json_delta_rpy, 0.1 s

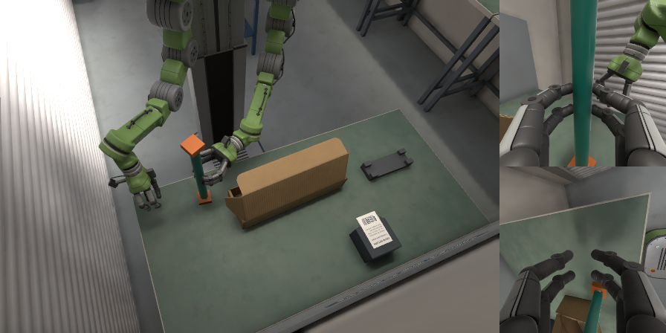R 499 -449 962, 36 9 -93, -92 17 -35, 26, tips 19 -21 146, 18 21 146, -18 21 147, -18 -21 147. L 509 -275 1043, 44 -90 0, -90 -44 -1, 22, tips 19 19 145, 18 -20 145, -18 -19 145, -18 19 145. Base. Camera 971 -339 1936, -43 22 -88, 39 92 4

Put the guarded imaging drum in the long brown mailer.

{"right": {"position": {"x": 0.6, "y": -0.3, "z": -0.5}, "grip": 0.21}, "left": {"position": {"x": 0.8, "y": -0.5, "z": 13.6}, "rotation": {"roll": -0.4, "pitch": -0.6, "yaw": -0.4}, "grip": 0.06}}
